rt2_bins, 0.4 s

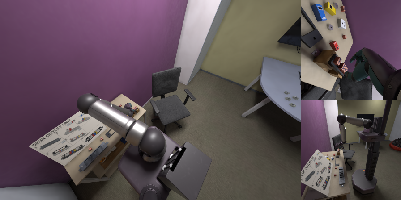R 494 -205 894, 1 -62 -78, 100 3 -1, 21, tips 15 21 124, 15 72 126, 7 43 70, -10 40 61, -22 39 55. Base. Camera -9 97 1776, 39 -46 -80, -77 -64 0

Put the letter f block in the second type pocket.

0 131 176 135 157 128 128 199 128 128 128 128 128 128 128 129 130 128 128 130 128 128 130 128 128 128
